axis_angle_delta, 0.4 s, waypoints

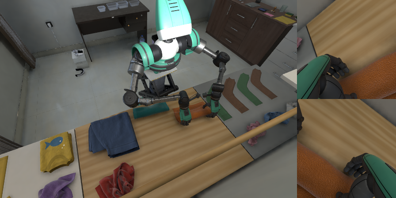R 466 -92 847, -29 14 -95, 94 -16 -31, 50, tips 15 14 124, 21 79 126, 4 79 125, -13 80 121, -28 82 109. L 509 83 847, -32 -4 -95, -94 16 31, 50, tips 15 -14 124, 21 -79 125, 4 -79 125, -12 -80 122, -27 -82 109. Base. Camera 767 -583 1738, -52 31 -80, 51 86 1

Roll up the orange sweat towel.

right position: 1.0 0.0 0.0; rotation: -0.29 -0.75 -0.59 0.1; thumb: 0.0 0.0 0.0; index: 0.0 0.1 -0.1; middle: 0.0 0.0 0.0; little: 0.0 0.0 0.0
left position: 1.0 0.0 0.0; rotation: -0.21 -0.96 0.20 0.1; gripper: 5.1; thumb: 0.0 0.0 0.0; index: 0.0 0.0 0.0; middle: 0.0 0.0 0.0; ring: 0.0 0.0 0.0; little: 0.0 0.0 0.0
base: -0.8 0.0 0.0
